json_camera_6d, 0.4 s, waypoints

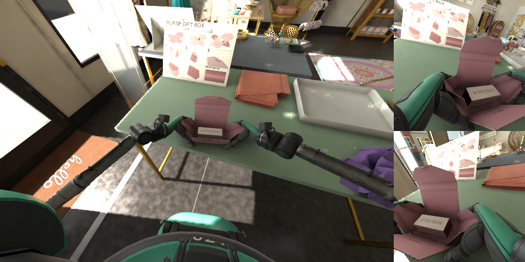R 130 18 557, -74 34 58, 11 -80 59, 69, tips 15 -12 123, 15 101 125, 6 44 74, -10 40 66, -21 39 60. L -10 6 563, 77 44 46, -10 79 -60, 69, tips 15 13 123, 16 -97 125, 6 -44 75, -10 -41 65, -21 -39 59. Base. Camera 1270, -2 -61 -80
{"right": {"position": [0.130, 0.018, 0.557], "rotation": [-0.665, -0.503, -0.552, 0.109, -0.797, 0.595], "gripper": 0.069, "thumb": [0.015, -0.012, 0.123], "index": [0.015, 0.101, 0.125], "middle": [0.006, 0.044, 0.074], "ring": [-0.010, 0.040, 0.066], "little": [-0.021, 0.039, 0.060]}, "left": {"position": [-0.010, 0.006, 0.563], "rotation": [0.628, -0.421, -0.655, -0.099, 0.791, -0.604], "gripper": 0.069, "thumb": [0.015, 0.013, 0.123], "index": [0.016, -0.097, 0.125], "middle": [0.006, -0.044, 0.075], "ring": [-0.010, -0.041, 0.065], "little": [-0.021, -0.039, 0.059]}, "base": [0.000, 0.000, 0.000]}

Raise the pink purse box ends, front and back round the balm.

{"right": {"position": [0.129, 0.019, 0.558], "rotation": [-0.663, -0.500, -0.557, 0.099, -0.796, 0.597], "gripper": 0.069, "thumb": [0.015, -0.012, 0.123], "index": [0.015, 0.105, 0.124], "middle": [0.007, 0.044, 0.075], "ring": [-0.010, 0.040, 0.066], "little": [-0.021, 0.039, 0.060]}, "left": {"position": [-0.010, 0.006, 0.563], "rotation": [0.629, -0.420, -0.654, -0.099, 0.792, -0.603], "gripper": 0.068, "thumb": [0.015, 0.012, 0.123], "index": [0.016, -0.096, 0.126], "middle": [0.006, -0.044, 0.075], "ring": [-0.010, -0.041, 0.065], "little": [-0.021, -0.039, 0.059]}, "base": [0.000, -0.001, 0.001]}
